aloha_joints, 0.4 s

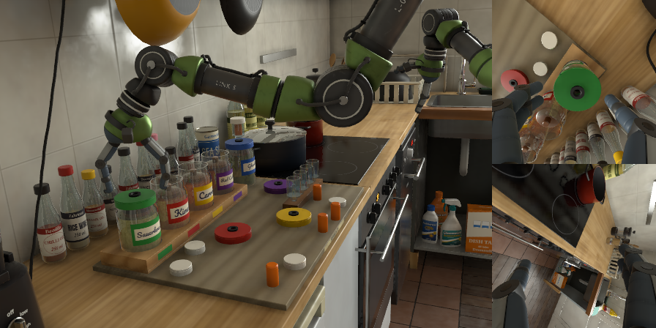R joints 37 -21 142 0 -111 -2, 351 -422 230, 61 -45 -65, 53 -38 76, 126, tips 0 -75 146, 12 74 147, -12 74 147. L joints 26 24 83 -11 -69 -164, 606 498 167, 0 0 -100, 74 67 0, 92, tips 0 55 145, 12 -54 146, -12 -53 146. Torso joints 816. Base. Camera -113 1100 460, 57 -77 -28, -81 -58 -6
[0.453, 0.416, 1.457, -0.188, -1.202, -2.854, 0.73, 0.000, 0.055, 0.145, 0.012, -0.054, 0.146, -0.012, -0.053, 0.146, 0.654, -0.373, 2.470, 0.005, -1.933, -0.026, 1.00, 0.000, -0.075, 0.146, 0.012, 0.074, 0.147, -0.012, 0.074, 0.147, 0.816, 0.000, 0.000, 0.000]

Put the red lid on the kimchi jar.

[0.349, 0.331, 1.621, -0.452, -1.411, -2.458, 0.73, 0.000, 0.055, 0.146, 0.012, -0.054, 0.147, -0.012, -0.054, 0.147, 0.654, -0.373, 2.469, 0.005, -1.932, -0.027, 1.00, 0.000, -0.075, 0.146, 0.012, 0.074, 0.147, -0.012, 0.074, 0.147, 0.816, 0.000, 0.000, 0.000]
